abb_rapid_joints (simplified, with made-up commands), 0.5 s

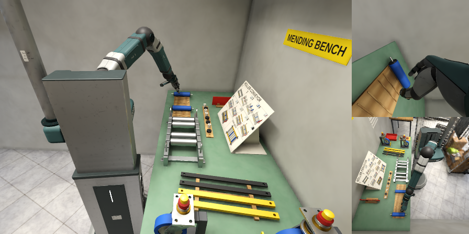R joints 33 58 85 -15 -33, 651 -398 98, 9 -45 -89, 98 -13 16, 27, tips 15 17 124, 16 76 125, 6 43 74. Torso joints 750. Base. Camera -685 -223 654, 85 -10 -52, -10 -99 2
MoveAbsJ [33.5,57.9,85.0,-15.1,-33.1], v10, fine, tool0;
g_MoveTo 27.0;
Set_thumb [14.6,17.4,124.1];
Set_index [15.5,75.6,125.2];
Set_middle [6.0,43.2,74.1];
Set_torso [750.2];
Set_base [0.0,0.0,0.0];

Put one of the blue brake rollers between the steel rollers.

MoveAbsJ [32.1,66.8,73.0,-18.5,-30.0], v150, fine, tool0;
g_MoveTo 27.1;
Set_thumb [14.7,17.3,124.1];
Set_index [15.6,74.8,125.1];
Set_middle [5.8,43.8,73.6];
